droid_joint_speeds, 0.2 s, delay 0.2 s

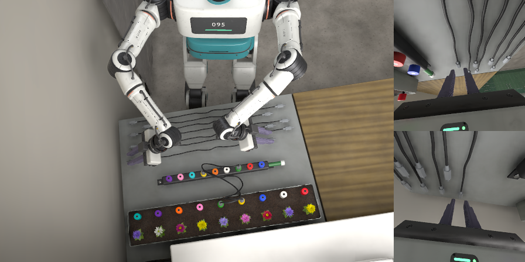R joints 102 19 -121 67 74 -96 -55, 606 -331 844, 13 -70 -70, 98 19 0, 27. L joints 107 2 -128 67 103 -106 -25, 498 210 843, -14 69 -71, -98 -19 0, 27. Torso joints 242. Base. Camera 919 28 2081, -33 -8 -94, -5 100 -6

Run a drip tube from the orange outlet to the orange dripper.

[0.00, 0.00, 0.00, -0.01, 0.00, 0.00, 0.00, 0.79, 0.00, 0.00, 0.00, 0.00, 0.00, 0.00, 0.00, 0.79, 0.000, 0.000, 0.000, 0.00]
